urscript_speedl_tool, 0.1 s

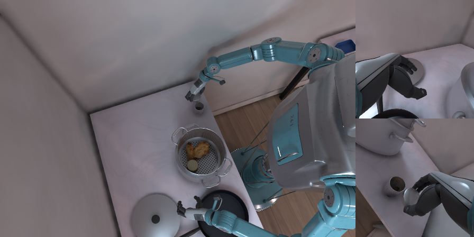R 97 1307 645, 0 100 1, -81 0 -59, 52, tips 15 14 124, 22 81 126, 4 81 125. L 45 1250 85, -22 78 58, 94 0 35, 59, tips 15 -10 124, 21 -84 125, 4 -84 125. Base. Camera 1380, 0 93 36, 100 0 0

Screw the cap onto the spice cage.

speedl(in_tool([0.134, 0.049, -0.111, -0.06, -0.01, -0.53]), a=5) # right
rq_move(156) # right
set_thumb([0.000, 0.000, 0.000]) # right
set_index([0.000, 0.000, 0.000]) # right
set_middle([0.000, 0.000, 0.000]) # right
speedl(in_tool([0.000, 0.000, 0.000, 0.00, 0.00, 0.00]), a=5) # left
rq_move(99) # left
set_thumb([0.000, 0.000, 0.000]) # left
set_index([0.000, 0.000, 0.000]) # left
set_middle([0.000, 0.000, 0.000]) # left
set_base([0.000, 0.000, 0.00])
